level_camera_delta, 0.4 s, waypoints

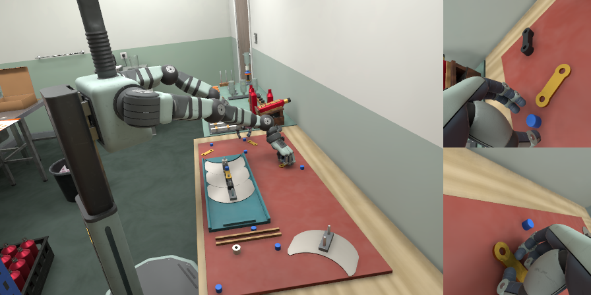R 214 626 1086, 0 100 0, 63 0 -78, 7, tips 15 25 90, 15 52 91, 5 37 60, -8 34 53. L 55 594 1370, 0 100 0, -93 0 -36, 34, tips 12 -16 104, 20 -63 105, 5 -63 105, -8 -34 55. Base. Camera 1434, -4 43 90, 99 10 0

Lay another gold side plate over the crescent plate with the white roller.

R485480497500492500493t499503499i500496499m500500496r500500497 L501500500500500500501t500500500i500500500m500500500r500500500 B500500500
